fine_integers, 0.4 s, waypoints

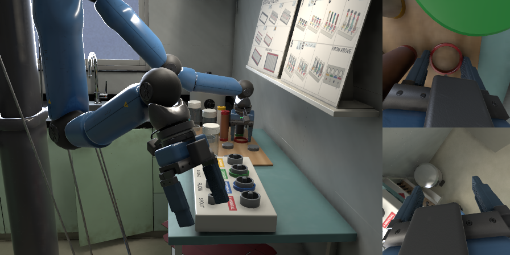R 376 -486 178, 34 -32 -88, -68 -73 0, 94. L 630 367 25, 5 20 -98, 97 -22 0, 61. Base. Camera 310 -1028 486, 7 96 -28, 100 -7 2
37633,-48552,17758,26857,-10522,6702,9400,62974,36727,2512,-23487,-18699,-2468,6123,0,0,0

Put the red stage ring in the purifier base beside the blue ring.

37606,-48547,17762,26857,-10522,6704,9400,62918,36044,7186,-24223,-17833,-2552,5631,-6,17,1
